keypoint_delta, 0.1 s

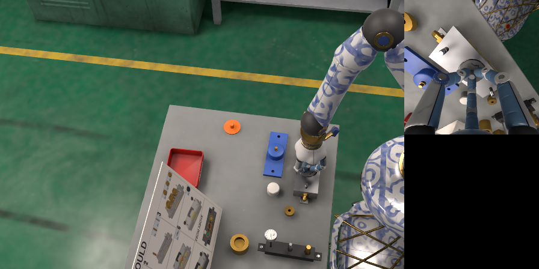R 194 1502 788, 1 100 0, 9 0 -100, 9, tips 0 -12 146, 11 7 146, -10 6 146. Base. Camera 1558, -7 85 52, 100 9 0

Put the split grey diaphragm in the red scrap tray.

R500495500501501491499500509t500506497i492495496m507495496
